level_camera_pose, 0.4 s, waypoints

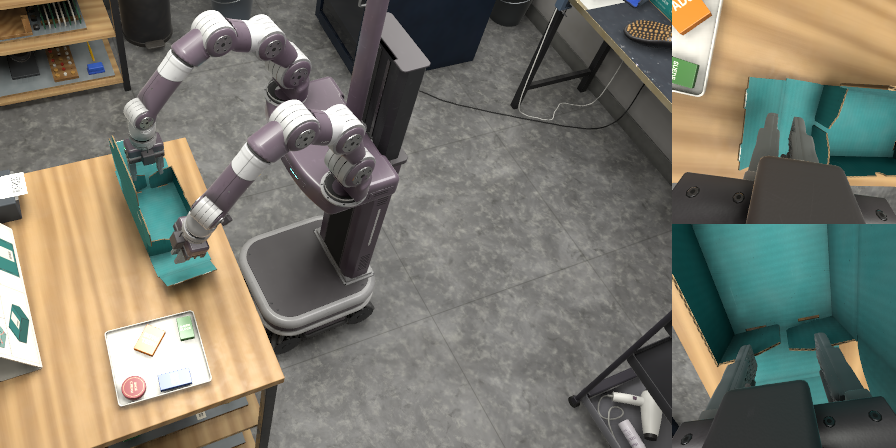R -329 1519 1217, -2 100 -1, -90 -2 -44, 62. L -199 1471 922, -34 94 6, -42 -21 88, 14. Base. Camera 2400, 11 81 58, 99 -13 0
R418880554498600499410498456062 L450868481466594506458479588014 B500500500

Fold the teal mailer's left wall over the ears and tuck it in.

R418883554498600499410497456063 L455870465454587517460463584010
